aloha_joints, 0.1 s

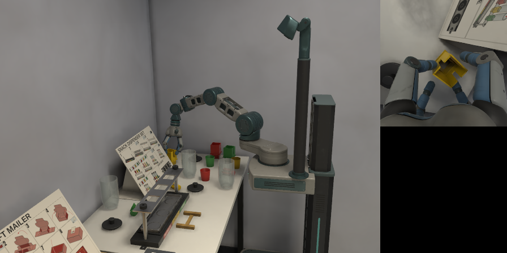R joints 37 -10 55 64 -28 59 19, 676 -236 81, 9 22 -97, 93 -36 1, 53, tips 0 -33 157, 62 0 157, 0 38 159, -45 0 157. Torso joints 584. Base. Camera -6 1796 851, 26 -93 -28, -97 -26 -4
[0.649, -0.181, 0.959, 1.111, -0.485, 1.036, 0.325, 0.33, 0.000, -0.033, 0.157, 0.062, 0.000, 0.157, 0.000, 0.038, 0.159, -0.045, 0.000, 0.157, 0.584, 0.000, 0.000, 0.000]

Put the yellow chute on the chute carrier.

[0.649, -0.181, 0.959, 1.110, -0.485, 1.036, 0.325, 0.23, 0.000, -0.029, 0.156, 0.061, 0.000, 0.157, 0.000, 0.034, 0.158, -0.045, 0.000, 0.157, 0.584, 0.000, 0.000, 0.000]
